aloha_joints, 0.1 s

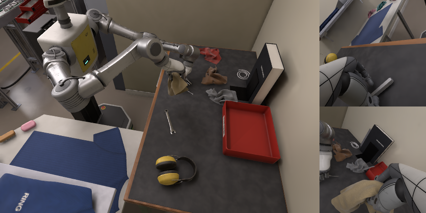R joints 89 67 -64 102 83 -70 37, 716 -227 1202, 0 0 -100, 93 36 0, 0, tips 19 50 132, 25 60 135, 6 58 134, -11 56 130. L joints 68 15 -30 56 82 -93 -82, 739 10 932, 15 -9 -98, 50 86 0, 12, tips 16 -31 122, 18 -71 124, 7 -47 80, -11 -44 71. Torso joints 717. Base. Camera 788 -873 1820, -14 61 -78, 98 21 -1
[1.183, 0.268, -0.526, 0.973, 1.437, -1.625, -1.429, 0.12, 0.016, -0.031, 0.122, 0.018, -0.071, 0.124, 0.007, -0.047, 0.080, -0.011, -0.044, 0.071, 1.556, 1.171, -1.118, 1.776, 1.457, -1.227, 0.641, 0.00, 0.019, 0.050, 0.132, 0.025, 0.060, 0.135, 0.006, 0.058, 0.134, -0.011, 0.056, 0.130, 0.717, 0.000, 0.000, 0.000]

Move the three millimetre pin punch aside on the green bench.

[1.179, 0.267, -0.527, 0.970, 1.433, -1.620, -1.436, 0.12, 0.016, -0.031, 0.122, 0.018, -0.071, 0.123, 0.007, -0.047, 0.080, -0.010, -0.044, 0.071, 1.556, 1.171, -1.118, 1.776, 1.457, -1.227, 0.641, 0.00, 0.020, 0.064, 0.126, 0.023, 0.049, 0.131, 0.006, 0.054, 0.133, -0.011, 0.056, 0.130, 0.717, 0.000, 0.000, 0.000]
